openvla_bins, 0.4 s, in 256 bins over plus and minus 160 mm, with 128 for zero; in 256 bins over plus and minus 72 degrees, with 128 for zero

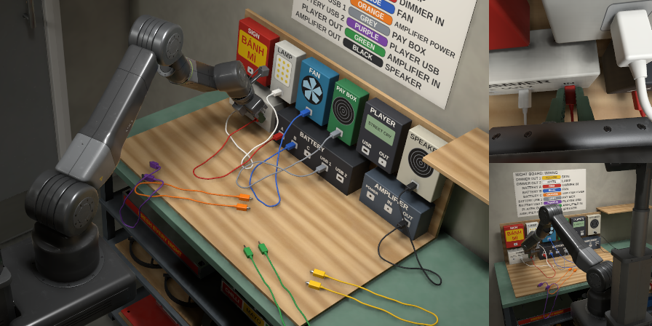R 43 -139 2244, 36 45 82, 64 52 -57, 15. Base. Camera 1357, 7 -78 -63

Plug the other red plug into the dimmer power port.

128 128 128 128 128 128 65 128 128 128
